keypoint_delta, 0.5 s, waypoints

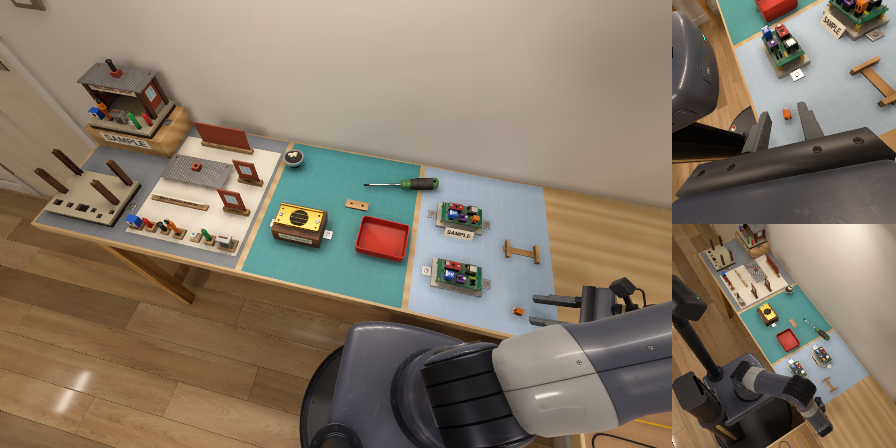R 422 656 175, -69 64 34, 44 0 90, 40. Base. Head 14 60. Camera 706, 0 86 50, 100 0 0

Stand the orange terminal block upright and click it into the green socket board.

R498500501500499498500499499 B500500500
